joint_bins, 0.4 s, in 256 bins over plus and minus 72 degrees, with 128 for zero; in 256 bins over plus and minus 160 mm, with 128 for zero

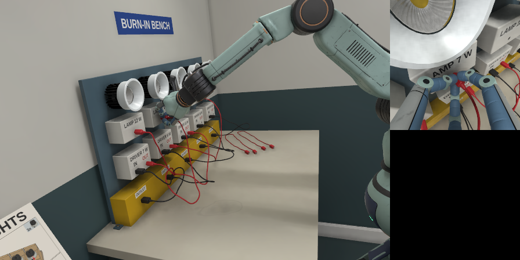R joints -17 27 86 -89 40 -119, 704 52 1083, 79 -41 -45, -61 -53 -59, 4, tips 0 -3 142, 11 6 145, -12 7 145. Torso joints 229. Base. Camera 180 926 1298, 41 -87 -27, -91 -39 -13

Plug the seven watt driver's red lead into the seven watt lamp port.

127 125 132 126 129 131 2 128 123 132 138 133 137 118 134 137 128 128 128 128
